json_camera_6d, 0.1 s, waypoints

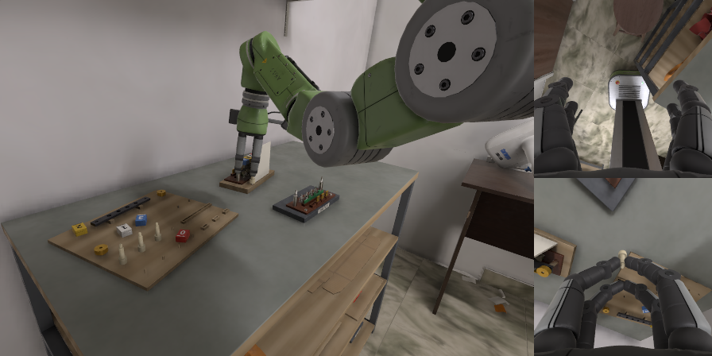R -50 -23 682, -16 92 37, 3 38 -93, 3, tips 18 -10 147, 18 9 147, -18 6 146, -18 -5 146. L -264 117 118, -5 93 37, 16 -36 92, 126, tips 18 74 147, 18 -74 147, -18 -74 147, -18 74 147. Base. Camera 357, 6 -93 -37
{"right": {"position": [-0.050, -0.023, 0.682], "rotation": [0.987, 0.133, 0.091, 0.035, 0.378, -0.925], "gripper": 0.003, "thumb": [0.018, -0.010, 0.147], "index": [0.018, 0.009, 0.147], "middle": [-0.018, 0.006, 0.146], "ring": [-0.018, -0.005, 0.146]}, "left": {"position": [-0.264, 0.117, 0.118], "rotation": [-0.986, -0.108, 0.129, 0.160, -0.360, 0.919], "gripper": 0.126, "thumb": [0.018, 0.074, 0.147], "index": [0.018, -0.074, 0.147], "middle": [-0.018, -0.074, 0.147], "ring": [-0.018, 0.074, 0.147]}, "base": [0.000, 0.000, 0.000]}

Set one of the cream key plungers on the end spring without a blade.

{"right": {"position": [0.060, -0.013, 0.720], "rotation": [0.985, 0.112, 0.132, 0.081, 0.376, -0.923], "gripper": 0.000, "thumb": [0.018, -0.001, 0.143], "index": [0.018, -0.005, 0.140], "middle": [-0.018, -0.005, 0.140], "ring": [-0.018, 0.005, 0.141]}, "left": {"position": [-0.263, 0.116, 0.118], "rotation": [-0.986, -0.110, 0.129, 0.160, -0.360, 0.919], "gripper": 0.126, "thumb": [0.018, 0.074, 0.147], "index": [0.018, -0.074, 0.147], "middle": [-0.018, -0.074, 0.147], "ring": [-0.018, 0.074, 0.147]}, "base": [0.000, 0.000, 0.001]}
